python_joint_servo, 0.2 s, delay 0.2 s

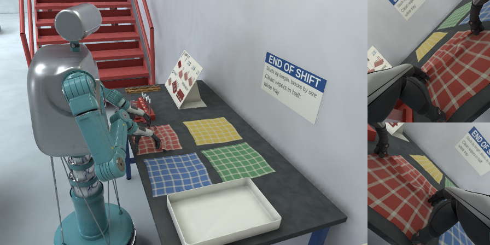R joints 19 30 -68 132 -17 -96 70, 319 -91 22, 8 0 -100, 100 -2 8, 85, tips 15 -3 125, 21 97 125, 5 96 126. L joints 16 37 -64 135 -14 -90 68, 323 124 22, 8 1 -100, -100 1 -8, 85, tips 15 3 125, 21 -97 125, 4 -97 125. Torso joints 337. Base. Camera 105 -1269 834, 28 83 -49, 95 -31 2
right.servo_j([0.325, 0.520, -1.191, 2.311, -0.294, -1.667, 1.214])
right.gripper.move(0.085)
right.move_thumb(0.015, -0.003, 0.125)
right.move_index(0.021, 0.097, 0.125)
right.move_middle(0.005, 0.096, 0.126)
left.servo_j([0.286, 0.648, -1.124, 2.364, -0.247, -1.570, 1.195])
left.gripper.move(0.085)
left.move_thumb(0.015, 0.003, 0.125)
left.move_index(0.021, -0.097, 0.125)
left.move_middle(0.004, -0.097, 0.125)
torso.move(0.337)
base.move(0.000, 0.000, 0.000)

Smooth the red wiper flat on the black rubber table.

right.servo_j([0.316, 0.523, -1.204, 2.311, -0.324, -1.660, 1.221])
right.gripper.move(0.084)
right.move_thumb(0.015, -0.003, 0.124)
right.move_middle(0.005, 0.097, 0.126)
left.servo_j([0.275, 0.652, -1.133, 2.366, -0.277, -1.560, 1.203])
left.move_thumb(0.015, 0.003, 0.124)
left.move_index(0.022, -0.098, 0.124)
